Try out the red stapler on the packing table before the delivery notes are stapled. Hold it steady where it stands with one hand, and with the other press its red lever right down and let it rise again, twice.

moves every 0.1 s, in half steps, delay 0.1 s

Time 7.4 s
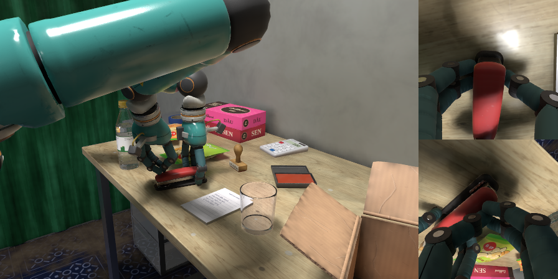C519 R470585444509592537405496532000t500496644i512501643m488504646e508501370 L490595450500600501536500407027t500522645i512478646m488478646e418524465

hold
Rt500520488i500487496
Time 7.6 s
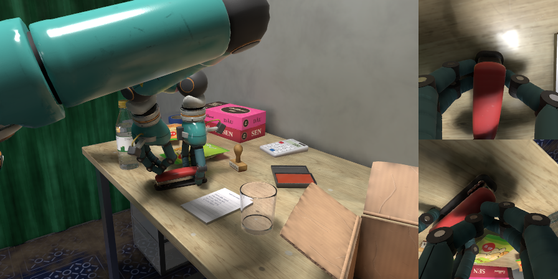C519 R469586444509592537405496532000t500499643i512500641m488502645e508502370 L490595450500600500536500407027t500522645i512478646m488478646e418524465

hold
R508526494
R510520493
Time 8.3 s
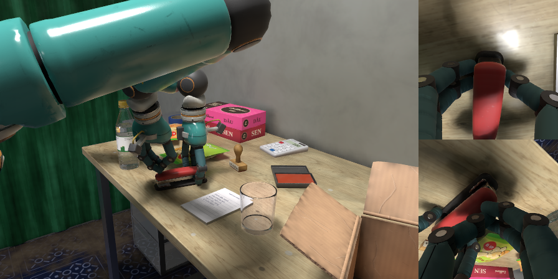C519 R470584444509593536406496533000t500500643i512500643m488502645e508501369 L490595450500600500536500407027t500522645i512478646m488478646e418524465

R510480499t500514491i500490496m500488494
R506484500t500508495i500496499m500493497
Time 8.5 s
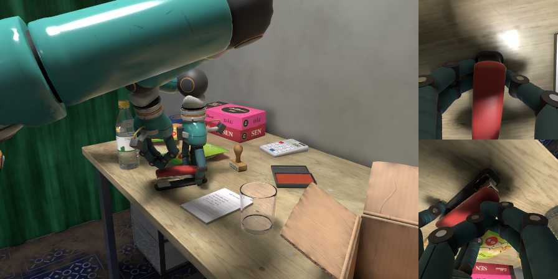C519 R471582443509593536406496533000t500500643i512499643m488502645e509500368 L490595450500600500537500407027t500522645i512478646m488478646e418524465

R501488501t500502498i500501501m500498499
R500496500t500497501i500505503m500502501
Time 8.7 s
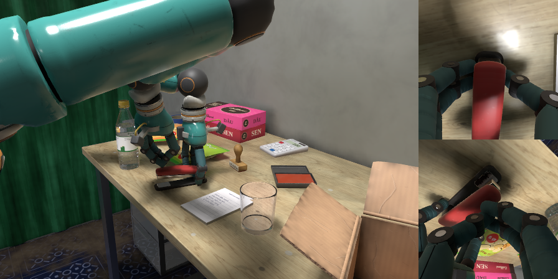C519 R471580443509593536406496533000t500499643i512500643m488502645e509499367 L490595450500600500537500407027t500522645i512478646m488478646e418524465

R500508500t500497501m500502501e497494503
R499518499t500498500i500505502e496500507
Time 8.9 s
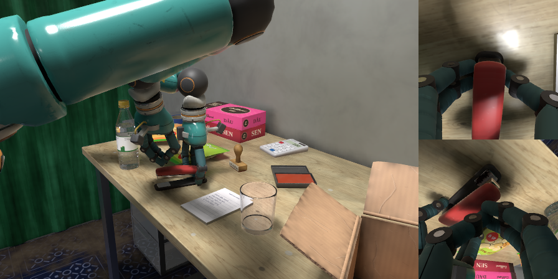C519 R471580443509593536406496533000t500497644i512501644m488504646e509499367 L490595450500600500536500407027t500522645i512478646m488478646e418524465

R497524500m500501500e499514510
R496530499e500520511
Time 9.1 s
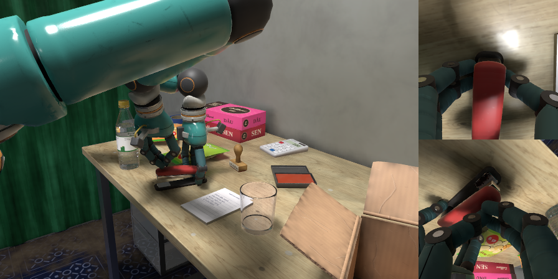C519 R471582443509593536406496533000t500496644i512500644m488504646e508498368 L490595450500600500537500407027t500522645i512478646m488478646e418525465

R497536500t500499500i500506503
R496538499t500499500
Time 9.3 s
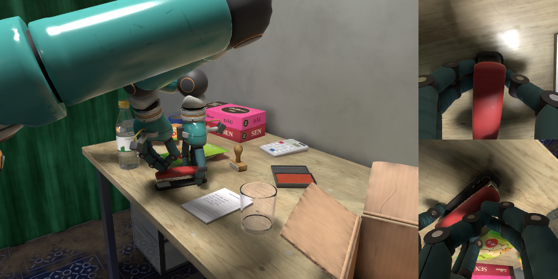C519 R471584443509593537406496533000t500495644i512500643m488504646e508500369 L490595450500600500537500407027t500522645i512478646m488478646e418524465

R499534499t500507496i500500501m500494497
R499536499t500516491i500494498m500487493
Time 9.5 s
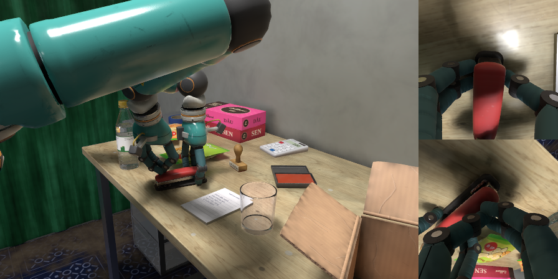C519 R470586444509592537405496533000t500496643i512499642m488504646e508501369 L490595450500600500537500407027t500522645i512478646m488478646e418524465

R500538497t500521488i500490496m500483491
hold
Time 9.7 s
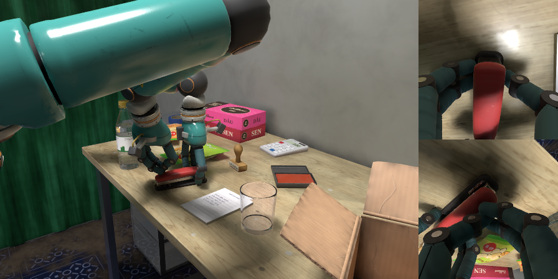C519 R470586444509592537405496532000t500498641i512497639m488502644e508502370 L490595450500600500536500407027t500522645i512478646m488478646e418525465

R506530494
R506522494
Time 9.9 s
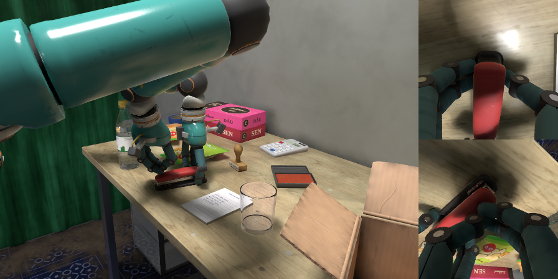C519 R469586444509592537405496532000t500500641i512497639m488501644e508502370 L490595450500600500537500407027t500522645i512478646m488478646e418525465

R508512494
R510496496i500491499m500485492
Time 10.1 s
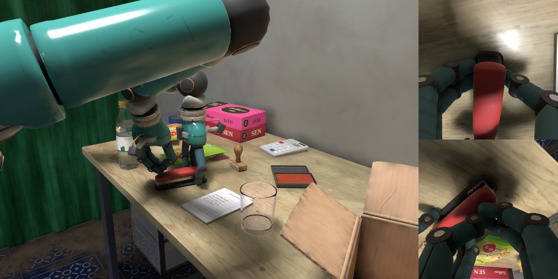C519 R470586444509592537405496532000t500500641i512497639m488501644e508502370 L490595450500600500536500407027t500522645i512478646m488478646e418525465

R510482496t500518490i500489497e500482489
R510474499
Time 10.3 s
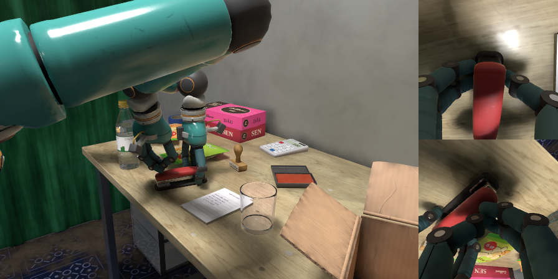C519 R470584444509593536406496533000t500500642i512498641m488502644e508501369 L490595450500600500537500407027t500522645i512478646m488478646e418524465

R507474499
R504476499
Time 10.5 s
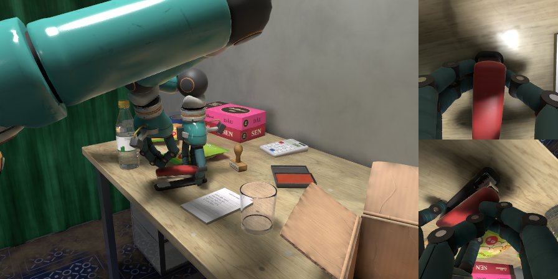C519 R471581443509593536406496533000t500500642i512498642m488502645e508499368 L490595450500600500537500407027t500522645i512478646m488478646e418525465

R501480501t500518488
hold
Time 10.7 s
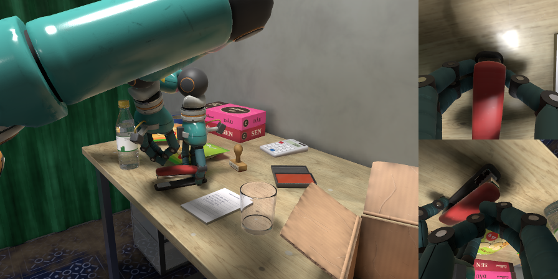C519 R471579443509593536406496533000t500500643i512498643m488502645e508498367 L490595450500600500537500407027t500522645i512478646m488478646e418525465

Rt500513491i500493496m500489494
Rt500507495i500498499m500493497
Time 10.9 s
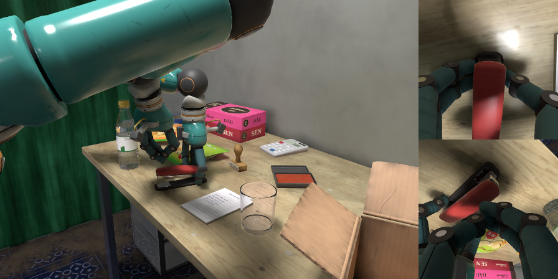C519 R471578444509593536406496533000t500500643i512498643m488502645e508497367 L490595450500600500537500407027t500522645i512478646m488478646e418525465

Rt500501498i500503501m500498499
R500498497t500499499i500505502m500501500 L500504500t500497499i500502500m500502500
R500496494t500489501i500514504m500510501 L500502500t500499500i500501500m500501500
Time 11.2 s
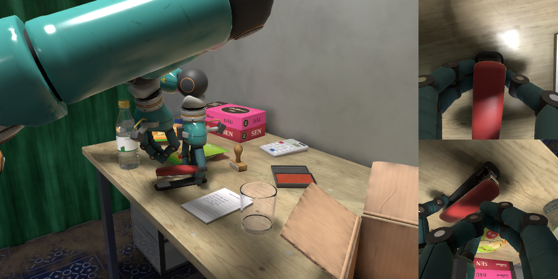C519 R471578443509593536406496533000t500498643i512499643m488503645e508497367 L490595450500600500537500407027t500522645i512478646m488478646e418525465

R501490490t500478502i500521504m500518501 L500500500t500501500i500499500m500499500
R503486483t500474503i500527505m500524502 L500500500t500503500i500497500m500497500
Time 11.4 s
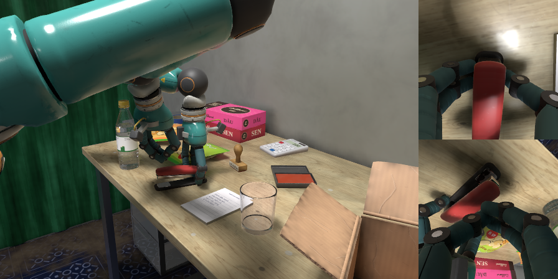C519 R471577443509593536406496533000t500494643i512502643m488506646e508497366 L490595450500600500536500407028t500523645i512478646m488478646e418525465

R501482476i500522502 L500496500t500504500i500496500m500496500
R501478473i500512501m500510501 L500486500t500508500i500492500m500492500
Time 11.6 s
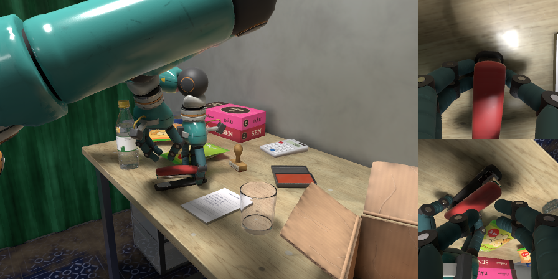C519 R472575440509593536406496533026t500477645i512519647m488521647e509496364 L490594450500600500536500407031t500524645i512477646m488476646e418525465

R501476473t500497500i500505500 L500472500t500515500i500485500m500485500
R503476472i500501500m500501500 L499456501t500514500i500486500m500486500
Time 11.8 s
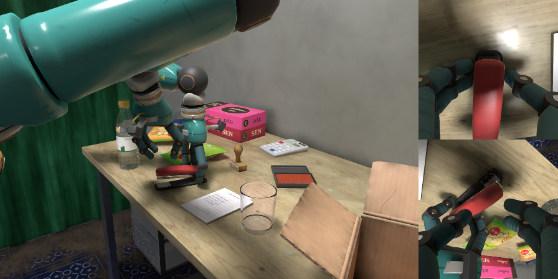C519 R472573438509593536406496533037t500472645i512526647m488526647e510494361 L490593450500600500536500407036t500527645i512474646m488474646e418524465

R503476472t500501500e503482472 L496444504
R501476473e501480473 L489438511t500505500i500495500
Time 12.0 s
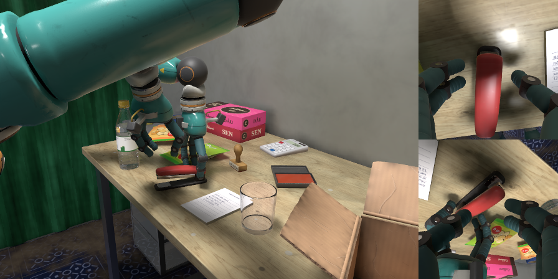C519 R472571435509593536406496533039t500471645i512527647m488527647e510493358 L490589450500600500536500407054t500537645i512465646m488465646e417521466

R501478473i500499500m500499500 L482440518
R503480475 L477446525
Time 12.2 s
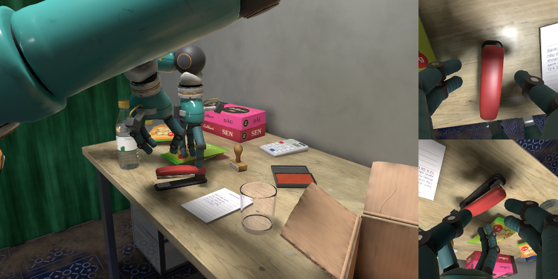C519 R472567431509593536406496533038t500472645i512527647m488527647e511491355 L488580452500600500537500407063t500541645i512461646m488460646e416517467

R503484480t500501500m500499499 L477458523i500499500
R501488484 L483470517
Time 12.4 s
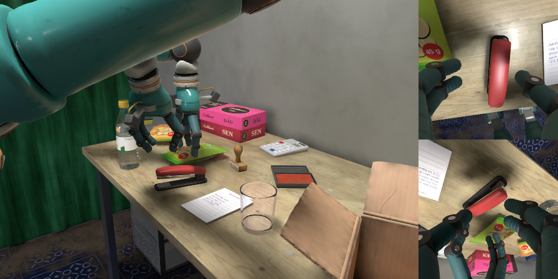C519 R473565429509593537406496533037t500472645i512527647m488526647e511490351 L486575455500600500537500407064t500541645i512460646m488460646e413514470

R500494492 L490482510
hold
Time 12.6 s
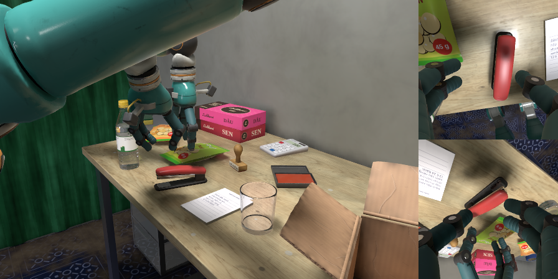C519 R473564427509593536406496533036t500473645i512526647m488526646e511489349 L484572456500600500537500407064t500541645i512460646m488460646e411512472

R500500500
hold
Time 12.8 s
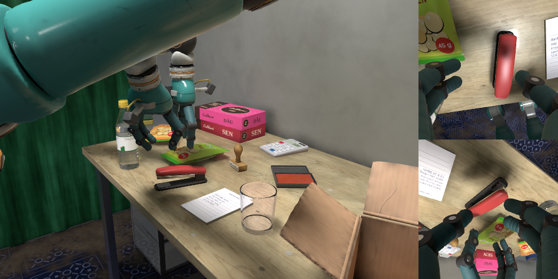C519 R473564427509593536406496533036t500473645i512526647m488526646e511489349 L484571457500600500537500407064t500541645i512460646m488460646e411511472

hold
R500500500
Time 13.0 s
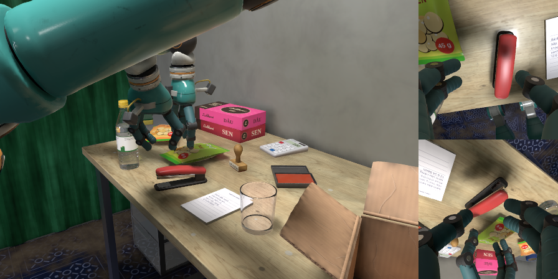C519 R473564427509593536406496533036t500473645i512526647m488526646e511489349 L484571456500600500537500407064t500541645i512460646m488460646e411511472

hold
hold
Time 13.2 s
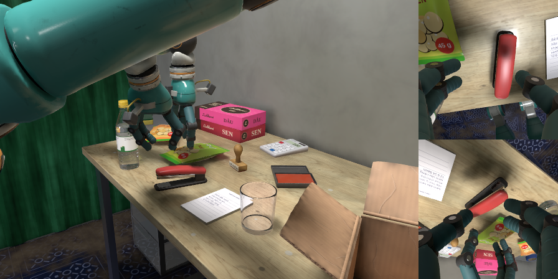C519 R473564427509593536406496533036t500473645i512526647m488526646e511489349 L484571456500600500537500407064t500541645i512460646m488460646e411511472

hold
hold
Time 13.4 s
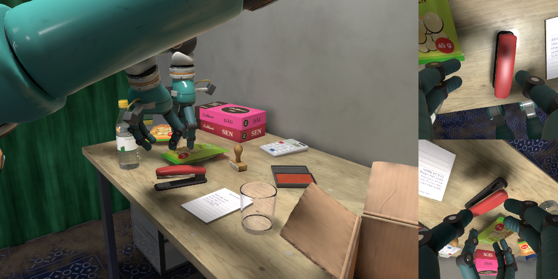C519 R473564427509593536406496533036t500473645i512526647m488526646e511489349 L484571456500600500537500407064t500541645i512460646m488460646e411511472

done
